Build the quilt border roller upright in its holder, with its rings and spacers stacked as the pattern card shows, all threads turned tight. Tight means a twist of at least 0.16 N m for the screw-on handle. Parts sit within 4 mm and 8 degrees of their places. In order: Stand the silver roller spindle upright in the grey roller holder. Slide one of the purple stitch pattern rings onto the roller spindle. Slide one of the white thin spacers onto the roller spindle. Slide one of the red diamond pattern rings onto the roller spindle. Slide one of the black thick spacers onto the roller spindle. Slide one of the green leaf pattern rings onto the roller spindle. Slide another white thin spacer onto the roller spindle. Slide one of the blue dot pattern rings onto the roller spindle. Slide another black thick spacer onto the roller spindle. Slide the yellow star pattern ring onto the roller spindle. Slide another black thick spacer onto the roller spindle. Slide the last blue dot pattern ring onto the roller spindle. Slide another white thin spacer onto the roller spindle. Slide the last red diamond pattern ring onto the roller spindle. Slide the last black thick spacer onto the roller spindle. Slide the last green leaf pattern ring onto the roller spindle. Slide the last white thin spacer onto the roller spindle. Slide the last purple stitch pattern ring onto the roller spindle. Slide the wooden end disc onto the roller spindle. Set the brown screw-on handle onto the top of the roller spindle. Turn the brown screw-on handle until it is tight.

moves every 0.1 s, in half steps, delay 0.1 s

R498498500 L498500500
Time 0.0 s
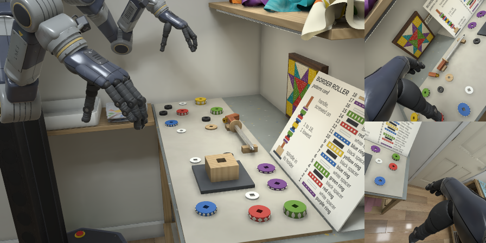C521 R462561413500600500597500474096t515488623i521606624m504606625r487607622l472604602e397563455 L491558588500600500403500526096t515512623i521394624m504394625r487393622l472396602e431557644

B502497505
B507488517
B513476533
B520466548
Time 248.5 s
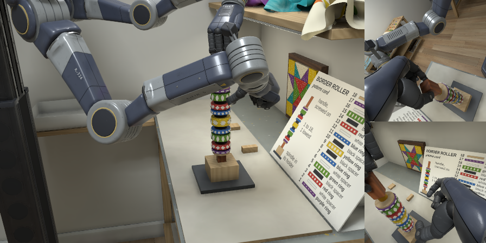C521 R533570459467570563589500546038t515510614i515583615m506543574r490540566l478539559e459568428 L520550481499600500546500589011t516472624i517437626m507455562r489457556l478458551e471522535

L496498502500480498500t500501500i500499500
L496498504500464498500t500503500i500498500
L496500504500442500500t501503500i500496500
L496500502500426500500t501507500i500491500m500501503r500501502l500501501
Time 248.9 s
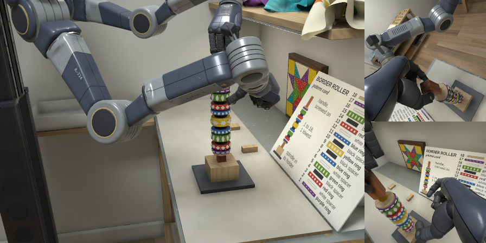C521 R533570459467570563589500546038t515510614i515583615m506543574r490540566l478539559e459568428 L520549481500600500528500596016t515475625i516434626m507455562r489457556l478458551e469535536

L496500502500416500500t500506500i499491500m500501506r501504504l501502505
L496498500500408500500t500504500r500501505l500501503e465566490
L496498500500402500500i499498500m500500506r500501503l501501505
L498498500500402500500m500500506r500499504l501501504
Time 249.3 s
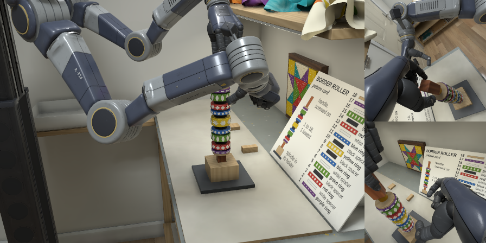C521 R533570459467570563589500546038t515510614i515583615m506543574r490540566l478539559e459568428 L520550481499600500463500593025t515481625i516425626m507456568r490459560l478460555e462550534

L498498502500402500500
L498498502500402500500t500499500r500500503l500500502
L498498502502402500500r500500502
L498498502502402500500m500500501l500500501
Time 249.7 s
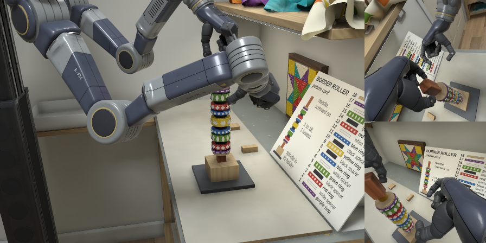C521 R533570459467570563589500546038t515510614i515583615m506543574r490540566l478539559e459568428 L520550481499600499410500544025t515481625i515425626m507456573r490459564l479461559e457553529

L496498500502400498500r500501501
L496498500502400500500r500501501
L498498502502402500500
L498498504502402500500
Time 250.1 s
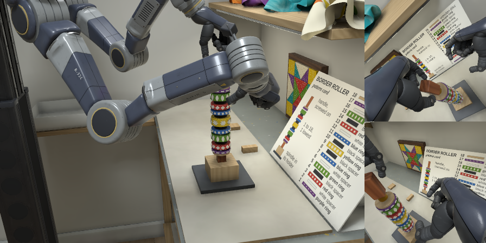C521 R533570459467570563589500546038t515510614i515583615m506543574r490540566l478539559e459568428 L520550481500600499404499471025t515480625i515425626m507456574r490460566l478461559e455545520

L496498504502414500500
L496498502500432500500
L496498502500444500500
L496498502500450500500
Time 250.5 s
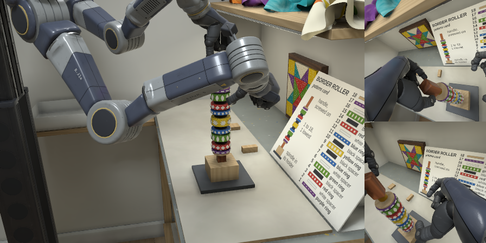C521 R533570459467570563589500546038t515510614i515583615m506543574r490540566l478539559e459568428 L520550481500600500437500423025t515480625i515425626m507456574r490460566l478461559e454529513

L496498502500466498500
hold
hold
hold
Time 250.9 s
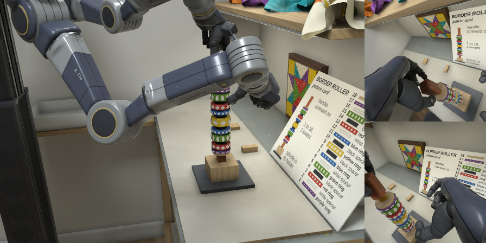C521 R533570459467570563589500546038t515510614i515583615m506543574r490540566l478539559e459568428 L520549481501600500453500411025t515480625i515425626m507456574r490460566l478461559e454520511

hold
hold
L496500506
hold
hold
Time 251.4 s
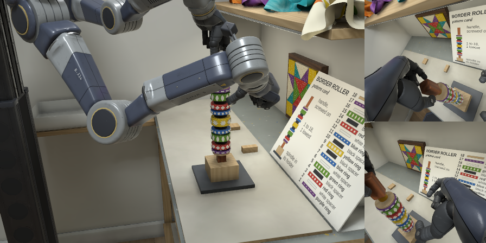C521 R533570459467570563589500546038t515510614i515583615m506543574r490540566l478539559e459568428 L520550481500600500453500412025t515480625i515425626m507456574r490460566l478461559e455521511

hold
Lt500495500i500507500
hold
Lt500495500i500508499
Lt499495500i500508500
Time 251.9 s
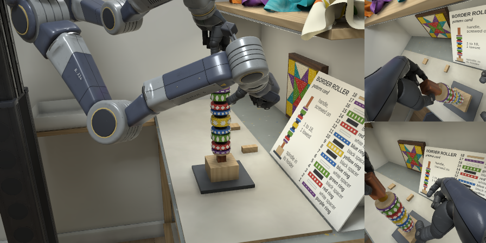C521 R533570459467570563589500546038t515510614i515583615m506543574r490540566l478539559e459568428 L520550481500600500453500412017t516476625i515432626m507456574r490460566l478461559e455521512

Lt499495500i500507500
Lt499495500i500506500
Lt501493498i501507497m500500499
Lt502485496i503515495m500500497r500500498l501500498
Lt503478492i504522491r500500497
Lt502478493m500500497r500500497l501500497
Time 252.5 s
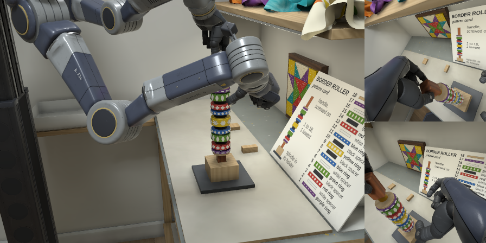C521 R533570459467570563589500546038t515510614i515583615m506543574r490540566l478539559e459568428 L520550481500600500453500412011t515473625i516437626m507456572r490460565l479461558e455521512

L496498502500508500500i503522492m500500497r500500497
L496498502500528500500m500500497r500500497l500500498
L496498504500546500500m500500497r500500497l500500498
L496498504500552500500
